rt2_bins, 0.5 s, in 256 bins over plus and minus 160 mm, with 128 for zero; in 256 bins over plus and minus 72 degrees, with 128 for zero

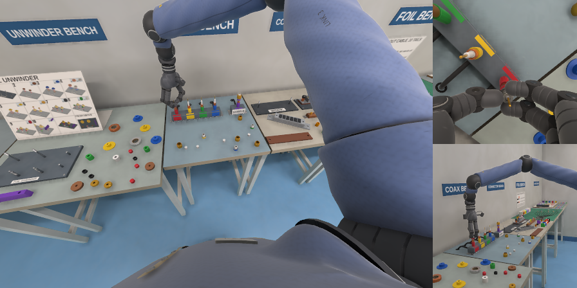R 840 85 97, -6 7 -100, -71 69 9, 0, tips 0 -13 155, 15 9 157, -15 5 157. Base. Camera 129 -18 568, 63 -12 -76, -18 -98 0

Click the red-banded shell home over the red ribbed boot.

0 129 128 134 128 128 128 255 128 128 128 128 128 128 128 128 128 128 128 128
